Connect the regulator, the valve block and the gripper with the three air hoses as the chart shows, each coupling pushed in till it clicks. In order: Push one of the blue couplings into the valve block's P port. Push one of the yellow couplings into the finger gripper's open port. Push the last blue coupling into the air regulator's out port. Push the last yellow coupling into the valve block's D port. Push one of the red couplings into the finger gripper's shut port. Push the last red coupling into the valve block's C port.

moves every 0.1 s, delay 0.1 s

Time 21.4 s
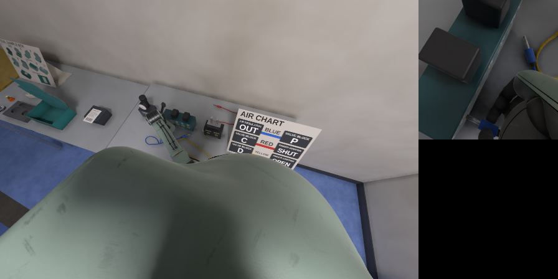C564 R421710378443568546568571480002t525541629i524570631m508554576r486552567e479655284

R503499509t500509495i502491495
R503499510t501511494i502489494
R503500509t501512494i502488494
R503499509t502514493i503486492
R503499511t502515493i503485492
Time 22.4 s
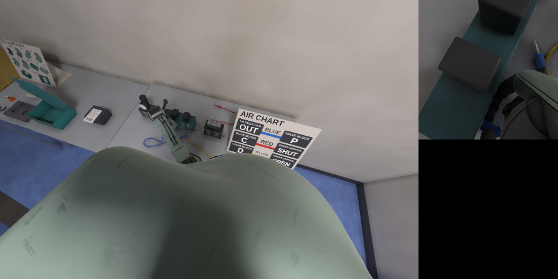C564 R423710384443568546568570479001t523542628i530569631m508554576r486552567e479653289

hold
R504499514
R504498514
hold
hold
hold
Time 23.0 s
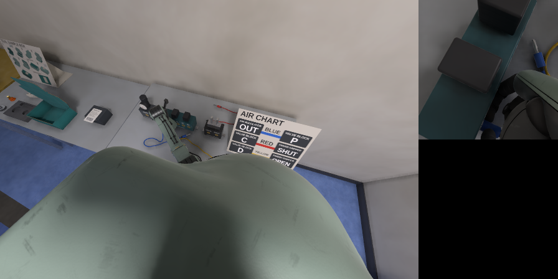C564 R423710385443569546567571478001t522541627i530569631m508554576r486552567e479653290

R503497514
R503498514
R503499514
R504498514
R505497514
R505498514
R505499514
hold
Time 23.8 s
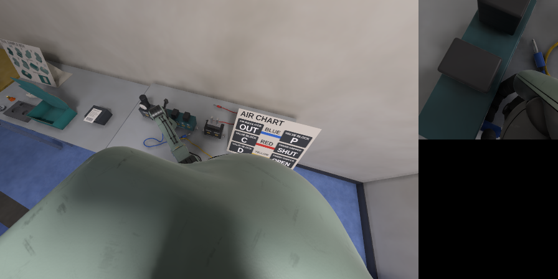C564 R423710384443569546567571477001t522541627i530569631m508554576r486552567e479653290

R504498514
hold
hold
R502498508
R500498502
R500498500
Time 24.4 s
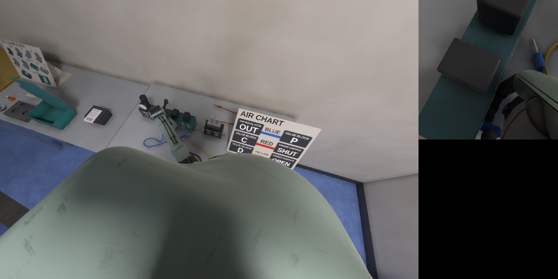C564 R423710384443568546567571478001t522541628i530569631m508554576r486552567e479653289

R500499499
R500499499
R500499499
hold
hold
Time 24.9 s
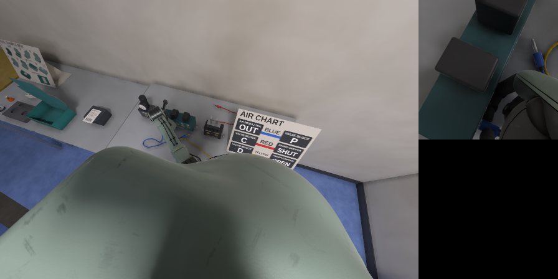C564 R422710382443568546567571479001t523541628i531569632m508554576r486552567e479654287

R500499501t500508497i497490494
Rt499500500i500499500
R500499501t500499500i501500500
R499500499500499500500i502501500
R495501492494500502500t500499500
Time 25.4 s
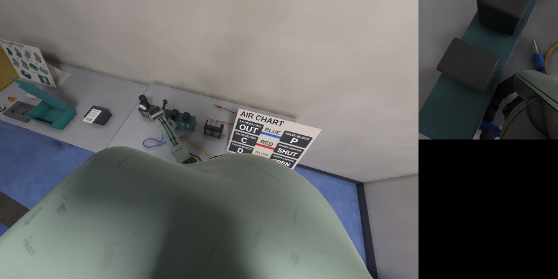C564 R422710383443568546568571480003t523540628i531570632m508554576r486552567e479654287

R492502485489500504500t500499500i500501500m500500501r500500501
R494502487492499503500t500496500i498505499m500499504r500498504
hold
Rt499498500i497504499m500499505r500498504
Rt499502500i494497499m500499511r500498510
